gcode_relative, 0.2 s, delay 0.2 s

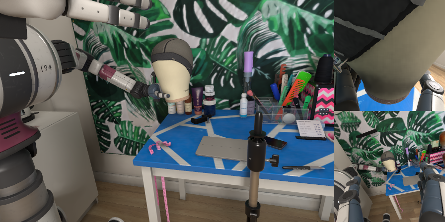R 461 -79 536, -3 100 -7, 98 1 -22, 126, tips 0 -75 145, 23 74 147, 0 74 147, -23 74 147. L 391 554 237, 95 -32 3, -32 -95 0, 118, tips 0 67 146, 23 -75 145, 0 -69 147, -23 -64 147. Camera 637 -337 475, -29 89 -34, 96 28 -9

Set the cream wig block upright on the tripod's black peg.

T2 G91 G1 X28.0 Y-29.9 Z21.0 A-0.3 B0.2 C-5.4 S103.6
